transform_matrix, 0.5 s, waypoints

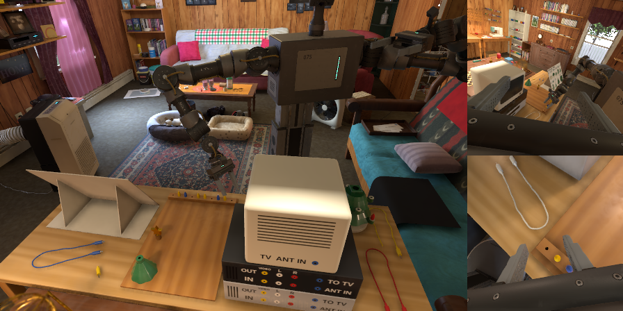R 326 -434 850, 46 30 -84, 54 -84 0, 58. L 381 98 1392, 12 -98 -14, -99 -12 0, 110. Camera 1217 -547 1600, -83 13 -54, 17 98 -3
right matrix: 0.705 0.540 0.460 0.326 0.449 -0.842 0.299 -0.434 0.548 -0.004 -0.836 0.850; gripper: 0.058
left matrix: 0.013 -0.993 0.120 0.381 -0.135 -0.121 -0.984 0.098 0.991 -0.004 -0.135 1.392; gripper: 0.110

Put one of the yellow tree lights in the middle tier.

right matrix: 0.728 0.499 0.470 0.309 0.419 -0.867 0.270 -0.460 0.542 0.000 -0.840 0.843
left matrix: 0.013 -0.992 0.122 0.382 -0.135 -0.123 -0.983 0.098 0.991 -0.004 -0.135 1.391
